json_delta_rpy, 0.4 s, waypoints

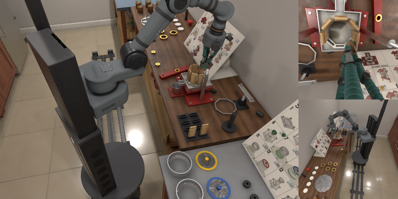R 575 -159 949, -4 10 -99, -32 94 10, 14. Base. Camera -219 -708 1648, 42 55 -72, 79 -62 -1

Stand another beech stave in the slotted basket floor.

{"arm": {"position": {"x": -0.8, "y": 0.0, "z": -4.5}, "rotation": {"roll": 0.1, "pitch": -0.5, "yaw": 0.0}, "grip": 0.00}, "base": {"forward": 0.0, "left": 0.1, "turn_left": 0.0}}
